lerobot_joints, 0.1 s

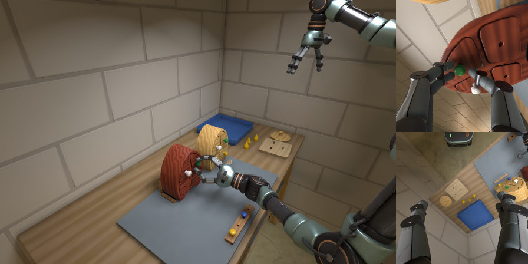R joints 105 -24 10 7 -114 -64, 621 19 1350, 0 0 -100, 0 100 0, 126, tips 0 -75 146, 12 74 147, -12 74 147. L joints -4 17 85 -89 -43 78, 558 509 1010, 74 67 7, -29 41 -86, 26, tips 0 22 145, 12 -22 146, -12 -21 146. Torso joints 829. Base. Camera -71 736 1520, 83 -29 -47, -32 -95 1
{"right_j1.pos": 105.2, "right_j2.pos": -23.7, "right_j3.pos": 10.1, "right_j4.pos": 6.6, "right_j5.pos": -113.9, "right_j6.pos": -64.3, "right_grip.pos": 100, "right_thumb_x.pos": 0.0, "right_thumb_y.pos": -74.9, "right_thumb_z.pos": 145.6, "right_index_x.pos": 11.5, "right_index_y.pos": 73.6, "right_index_z.pos": 146.7, "right_middle_x.pos": -11.5, "right_middle_y.pos": 73.6, "right_middle_z.pos": 146.7, "left_j1.pos": -4.5, "left_j2.pos": 17.4, "left_j3.pos": 85.4, "left_j4.pos": -88.6, "left_j5.pos": -42.9, "left_j6.pos": 78.0, "left_grip.pos": 21, "left_thumb_x.pos": 0.0, "left_thumb_y.pos": 21.7, "left_thumb_z.pos": 145.4, "left_index_x.pos": 11.5, "left_index_y.pos": -21.9, "left_index_z.pos": 146.5, "left_middle_x.pos": -11.5, "left_middle_y.pos": -21.1, "left_middle_z.pos": 146.4, "t1.pos": 829.3, "forward.pos": 0.0, "left.pos": 0.0, "turn_left.pos": 0.0}

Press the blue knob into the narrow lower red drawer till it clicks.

{"right_j1.pos": 106.2, "right_j2.pos": -23.6, "right_j3.pos": 8.5, "right_j4.pos": 7.0, "right_j5.pos": -113.2, "right_j6.pos": -64.4, "right_grip.pos": 100, "right_thumb_x.pos": 0.0, "right_thumb_y.pos": -74.9, "right_thumb_z.pos": 145.6, "right_index_x.pos": 11.5, "right_index_y.pos": 73.6, "right_index_z.pos": 146.8, "right_middle_x.pos": -11.5, "right_middle_y.pos": 73.6, "right_middle_z.pos": 146.8, "left_j1.pos": -7.2, "left_j2.pos": 16.6, "left_j3.pos": 88.6, "left_j4.pos": -88.4, "left_j5.pos": -43.7, "left_j6.pos": 77.0, "left_grip.pos": 21, "left_thumb_x.pos": 0.0, "left_thumb_y.pos": 23.0, "left_thumb_z.pos": 145.6, "left_index_x.pos": 11.5, "left_index_y.pos": -21.8, "left_index_z.pos": 146.3, "left_middle_x.pos": -11.5, "left_middle_y.pos": -21.6, "left_middle_z.pos": 146.3, "t1.pos": 829.3, "forward.pos": -0.1, "left.pos": 0.0, "turn_left.pos": 0.0}
